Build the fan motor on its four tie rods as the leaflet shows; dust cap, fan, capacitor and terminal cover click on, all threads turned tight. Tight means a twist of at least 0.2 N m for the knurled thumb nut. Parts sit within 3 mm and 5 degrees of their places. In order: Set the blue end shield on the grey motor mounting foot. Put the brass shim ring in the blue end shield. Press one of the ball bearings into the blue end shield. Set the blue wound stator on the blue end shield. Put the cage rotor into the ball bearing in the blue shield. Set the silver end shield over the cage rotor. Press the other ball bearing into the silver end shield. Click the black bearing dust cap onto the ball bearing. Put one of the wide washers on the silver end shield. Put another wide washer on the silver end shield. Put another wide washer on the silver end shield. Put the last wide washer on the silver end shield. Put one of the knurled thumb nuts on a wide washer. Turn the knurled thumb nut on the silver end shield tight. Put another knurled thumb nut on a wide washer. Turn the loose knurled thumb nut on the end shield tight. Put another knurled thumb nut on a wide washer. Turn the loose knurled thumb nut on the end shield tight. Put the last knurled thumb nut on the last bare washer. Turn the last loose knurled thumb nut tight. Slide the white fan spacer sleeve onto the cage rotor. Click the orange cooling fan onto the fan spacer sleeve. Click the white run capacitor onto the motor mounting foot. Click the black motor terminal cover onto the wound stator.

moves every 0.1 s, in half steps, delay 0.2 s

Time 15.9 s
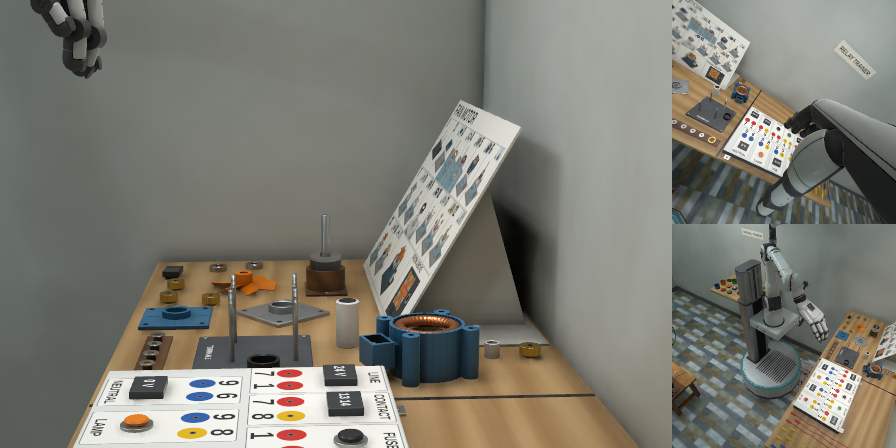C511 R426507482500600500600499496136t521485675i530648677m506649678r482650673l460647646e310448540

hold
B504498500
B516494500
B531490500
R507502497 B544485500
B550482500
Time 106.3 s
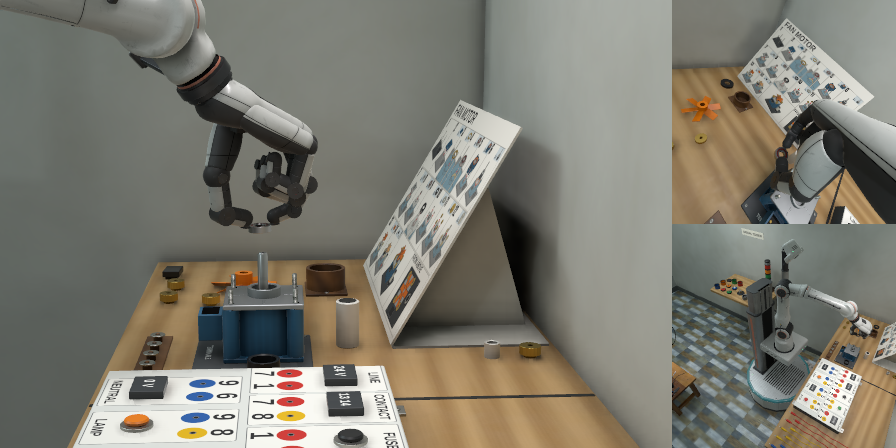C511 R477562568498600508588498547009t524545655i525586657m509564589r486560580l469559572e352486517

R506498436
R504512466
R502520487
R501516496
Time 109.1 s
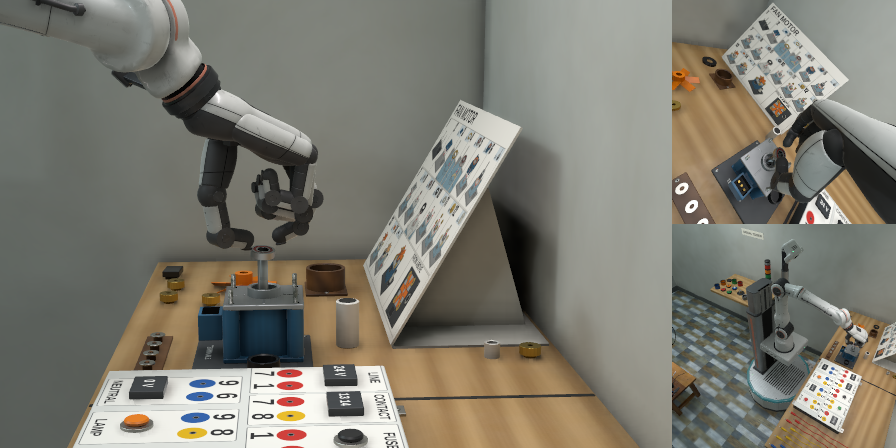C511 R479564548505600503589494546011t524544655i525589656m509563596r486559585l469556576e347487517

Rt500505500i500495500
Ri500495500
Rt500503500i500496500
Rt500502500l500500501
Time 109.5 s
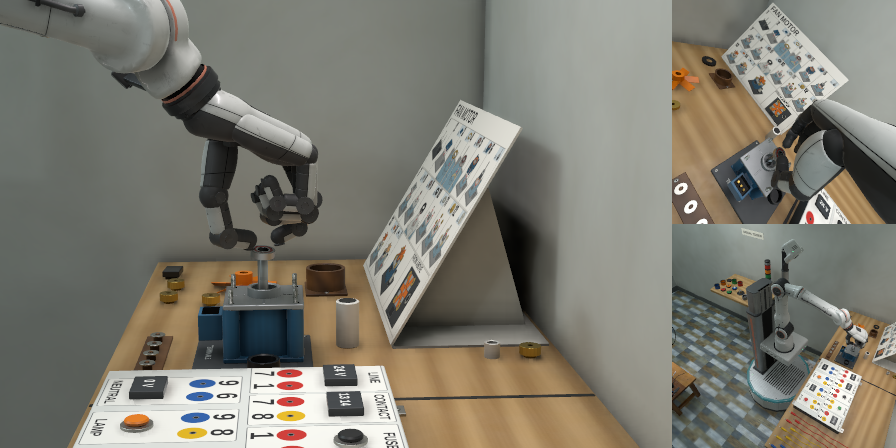C511 R479564548506600503589494546005t524548654i525586657m509562605r486557594l470556584e347487517

Rt500500499i500497499
Rt501507497i502491496m500500497r500501497l500500498
Rt500501499i500498499m499500500r500500499l501500500
R498500499t501506498i501495498m500500498r500500498l501500498
R498510499499500502500t500498502i499504502m500500502r500500502l500500501
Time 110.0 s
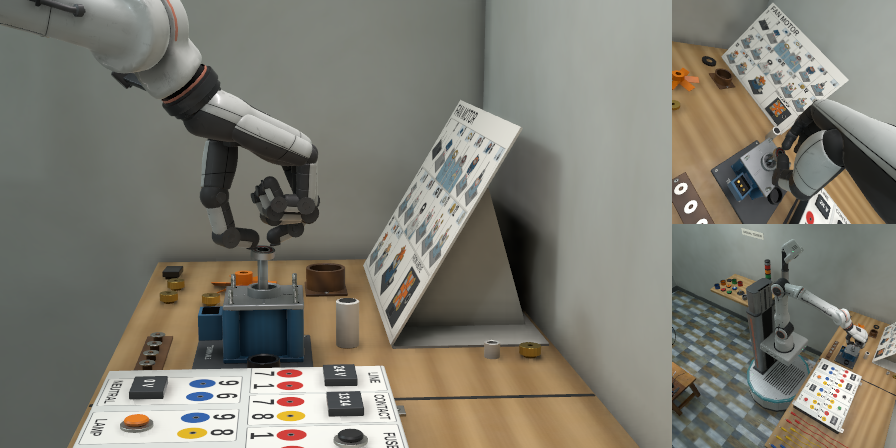C511 R479564548505600503589494546000t524551653i526580655m509562604r486557593l470556584e347487517

R498522499i499504502
R500530500
R498536499499500502500t499496502i499505503
R498542499t499495503
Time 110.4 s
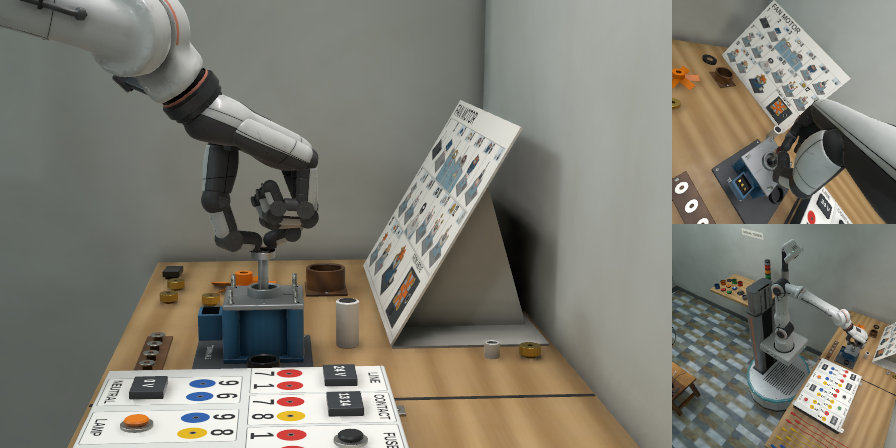C511 R479565548505600502589495546000t525554653i526578654m509561604r486557593l470556584e348487517

R498544499499500504500t499495504i499505505
R498544499t499496504i498505505
Rt500500502i499502503m500500498r500500498l501500499
Rt500502501i499502503m500500496r500500496l501500497
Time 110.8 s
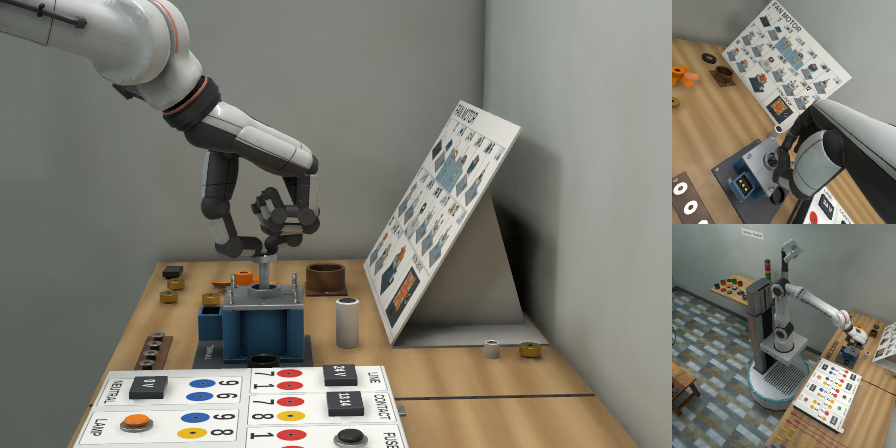C511 R479567548505600503589494546000t525553651i527579652m509561605r486557594l469556584e349486517

Ri499501503m500500496r500500496l501500496
Rt501503501m500500496r500501496l500501497
R497540498498498503500i500499503l500501498
Rt501504501m500500498
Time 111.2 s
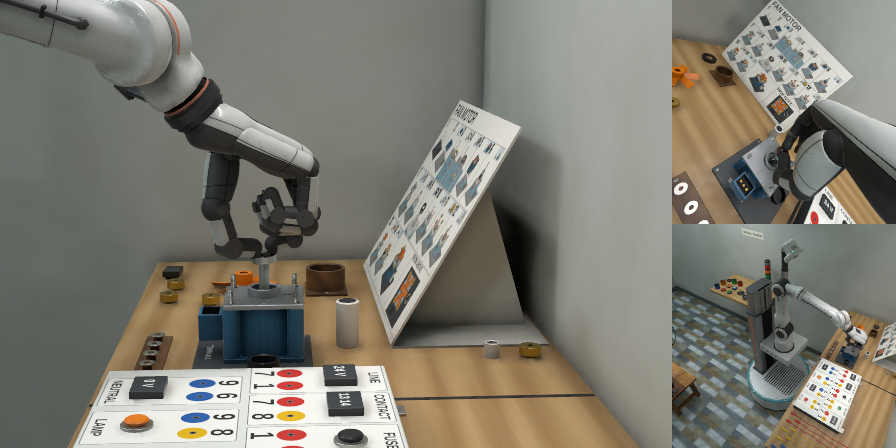C511 R479567548505600503589494546000t524552651i527579651m509562602r486557590l470556581e349487517

Rt501505501i500498503r499500499
R498538499m500500499r499500499l500500499
R498528499
R497518498499500502500t501506500i500497502m500501498r500501498
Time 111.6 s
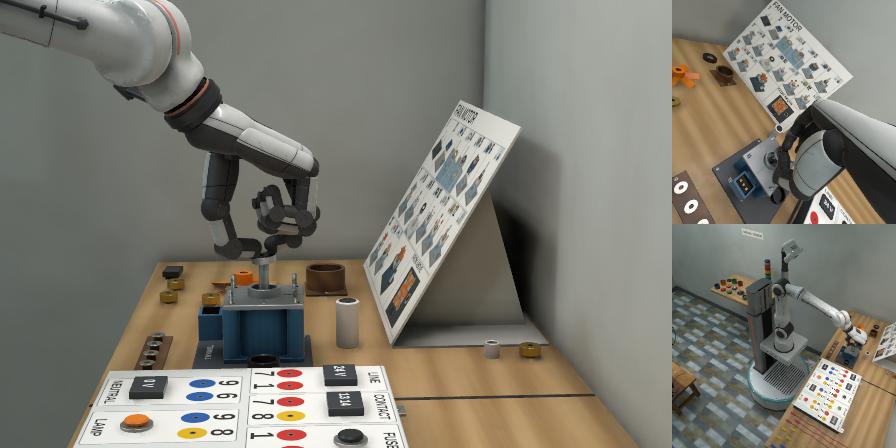C511 R479567548505600503589494546000t525552651i527579651m509562599r486558588l470557579e349487517

R498510499
R498504499501500498500t501506499i500498502m500500498r500501498l501500499
R498504499501500496500t501507498i500497501m500500498r500501498l501501498
R498508499502500494500t501508497i500496500m500501496r500501497l501501497
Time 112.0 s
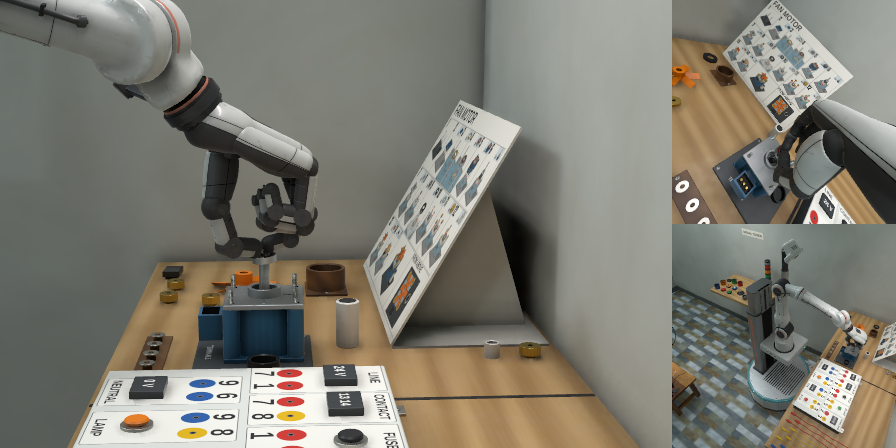C511 R479567548504600503589495546000t525555652i527576651m509563597r486559586l469557579e348487517

R500510500499500502500t501505498i500499501m500500496r500501496l500501497
R503512499496500509500t501503500i500501503m500501496r500501496l500501497
R502516501498498503500t500502500i499502503m500501497l500501497
R498518499502498494500t500501501i499503504
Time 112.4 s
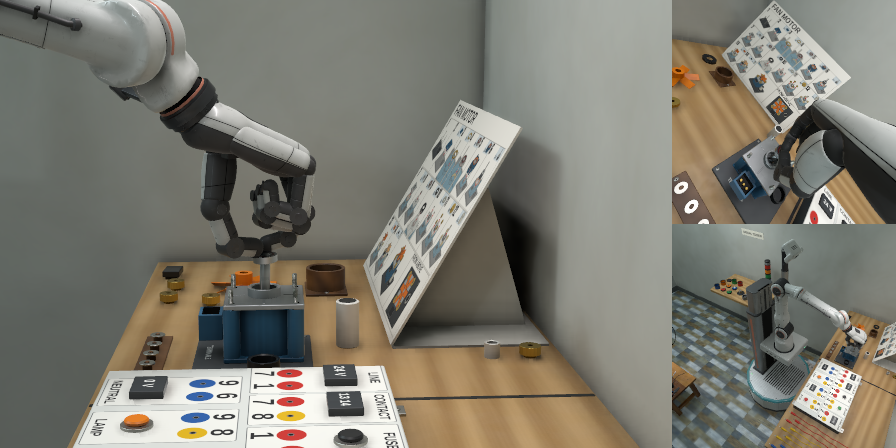C511 R479567548505600503589494546000t525556652i527574652m510563592r486560582l469558575e347487517

R498520499501500498500t500500501i499504504m500500501r499500501l501500501
R500522500497500508500t500499501i499505504m500499504r500500503l501499503
R500524500497500505500m500499505r500499504l501498504
R498526499501500498500m499499505r500499504l501498504
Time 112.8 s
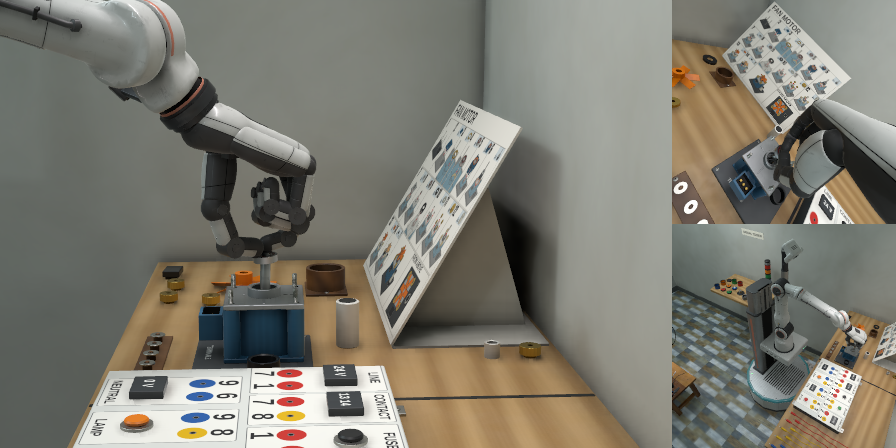C511 R479567548506600503588493546000t525556652i527574652m510564591r486560581l469559574e347487517

R498528499501500498500t500499502m499499505r500499504
R498530499498500503500r500499503l501499503
R500530500t500498502m500500503r500499503
Rm500500503l500500502
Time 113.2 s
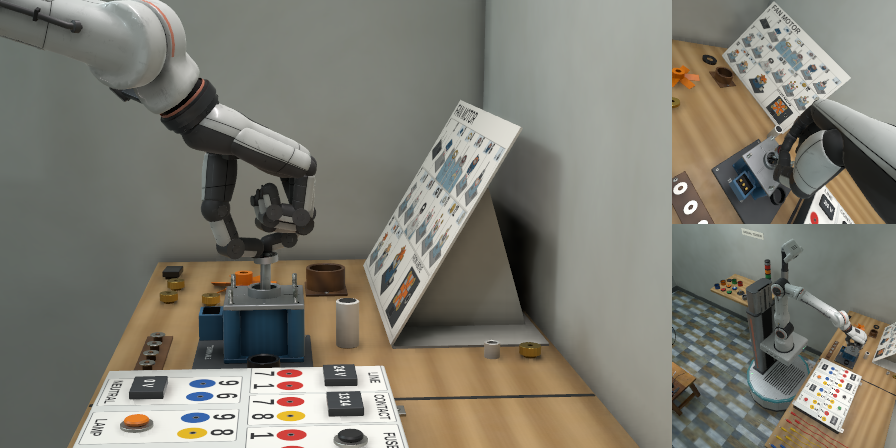C511 R479567548506600504588493546000t525556652i528574651m509562597r486559587l470557579e348487517

Rr500500502
Ri498506506m500500502l500500501
hold
Rl501500501
Rm500501501
R498522499r500499501
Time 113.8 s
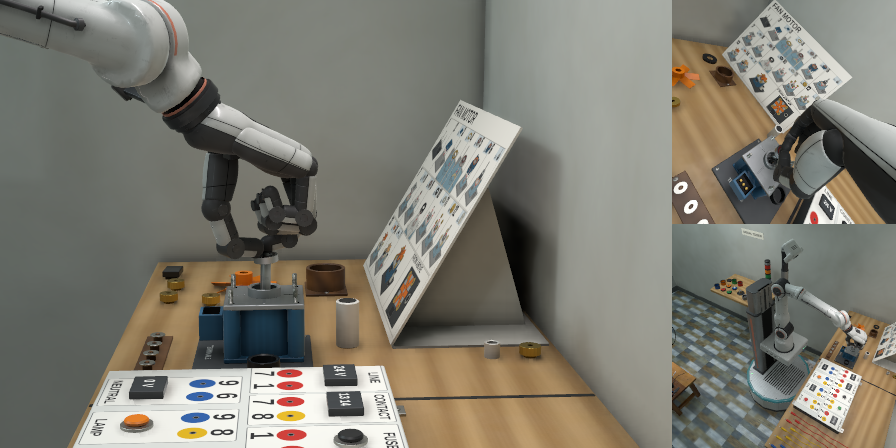C511 R479567548506600503589493546000t525556652i527574651m509561601r486558590l470556582e348487517

R498514499
R500508500m500500501
R500504500t500495503i498509506m500500503r500500503l500500502
R498506499501500498500t500495502i498510506
R498508499502500494500t500495502i498510506m500500503
